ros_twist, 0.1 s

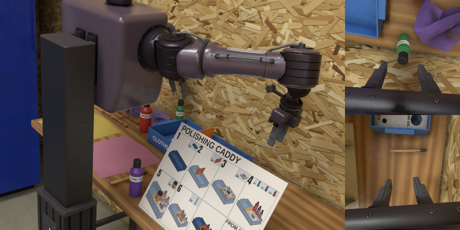R 472 -308 222, 0 20 -98, 100 4 0, 40. L 611 293 165, 34 0 -94, 0 100 0, 57. Base. Camera -707 -1033 846, 64 66 -39, 74 -67 8

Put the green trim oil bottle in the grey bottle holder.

right_twist: {linear: {x: -0.001, y: -0.013, z: 0.002}, angular: {x: 0.05, y: 0.01, z: -0.12}}
right_gripper: {position: 0.040}
left_twist: {linear: {x: 0.011, y: 0.001, z: -0.016}, angular: {x: -0.01, y: 0.02, z: 0.01}}
left_gripper: {position: 0.054}
cmd_vel: {linear: {x: 0.000, y: 0.000}, angular: {z: 0.00}}
